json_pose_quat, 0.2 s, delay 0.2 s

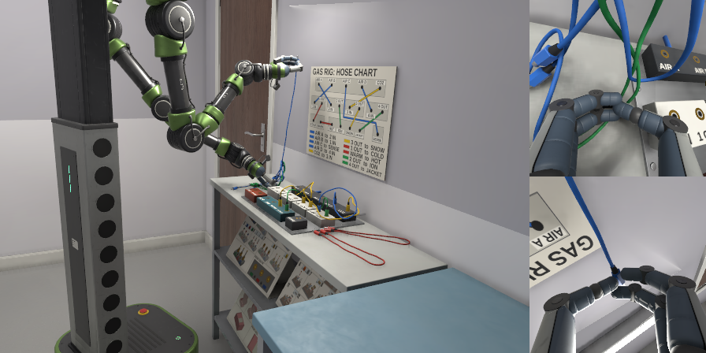R 612 -323 1387, 95 -7 32, -2 96 26, 0, tips 0 -8 131, 12 12 131, -12 -2 127. L 553 -289 864, 51 -52 -68, -51 -82 24, 0, tips 0 3 128, 12 -4 130, -12 -3 129. Base. Camera -721 -1387 1334, 72 65 -24, 68 -73 3
{"right": {"position": [0.612, -0.323, 1.387], "rotation": [0.808, 0.102, 0.574, 0.085], "gripper": 0.000, "thumb": [0.000, -0.008, 0.131], "index": [0.012, 0.012, 0.131], "middle": [-0.012, -0.002, 0.127]}, "left": {"position": [0.553, -0.289, 0.864], "rotation": [0.212, 0.894, -0.208, 0.337], "gripper": 0.000, "thumb": [0.000, 0.003, 0.128], "index": [0.012, -0.004, 0.130], "middle": [-0.012, -0.003, 0.129]}, "base": [0.000, 0.000, 0.000]}

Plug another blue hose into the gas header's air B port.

{"right": {"position": [0.612, -0.324, 1.417], "thumb": [0.000, 0.009, 0.118], "index": [0.012, -0.010, 0.115], "middle": [-0.012, -0.009, 0.122]}, "left": {"position": [0.552, -0.289, 0.862], "rotation": [0.212, 0.894, -0.208, 0.336], "thumb": [0.000, -0.002, 0.125], "index": [0.012, 0.000, 0.128], "middle": [-0.012, 0.000, 0.128]}}
